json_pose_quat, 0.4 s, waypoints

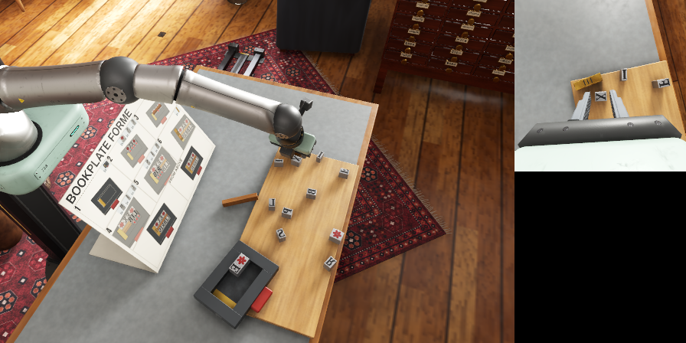R 760 259 68, 7 40 -91, 99 -15 1, 35. Base. Camera 903 -435 927, -21 56 -80, 95 32 -3
{"arm": {"position": [0.760, 0.259, 0.068], "rotation": [0.132, -0.741, -0.639, -0.160], "gripper": 0.035}, "base": [0.000, 0.000, 0.000]}

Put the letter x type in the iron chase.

{"arm": {"position": [0.761, 0.262, 0.064], "rotation": [0.138, -0.750, -0.625, -0.167]}}
